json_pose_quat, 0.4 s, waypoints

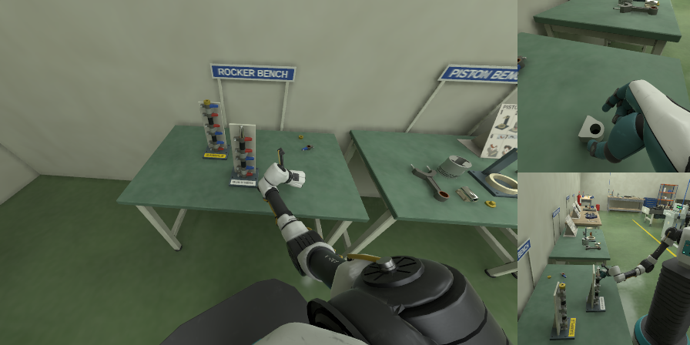R 533 -473 55, 50 -29 -82, -50 -87 0, 32, tips 15 14 124, 15 79 125, 7 44 74, -10 40 66, -21 39 59. Base. Head -26 44. Camera 85 -40 703, 62 -32 -72, -44 -90 2
{"arm": {"position": [0.533, -0.473, 0.055], "rotation": [0.079, 0.922, -0.244, 0.292], "gripper": 0.032, "thumb": [0.015, 0.014, 0.124], "index": [0.015, 0.079, 0.125], "middle": [0.007, 0.044, 0.074], "ring": [-0.010, 0.040, 0.066], "little": [-0.021, 0.039, 0.059]}, "base": [0.000, 0.000, 0.000], "head": [-0.459, 0.762]}

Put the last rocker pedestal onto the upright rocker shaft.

{"arm": {"position": [0.539, -0.477, 0.023], "rotation": [0.075, 0.922, -0.250, 0.287], "gripper": 0.022, "thumb": [0.015, 0.023, 0.123], "index": [0.016, 0.070, 0.124], "middle": [0.007, 0.044, 0.073], "ring": [-0.010, 0.040, 0.065]}, "base": [0.000, 0.000, -0.001], "head": [-0.457, 0.762]}
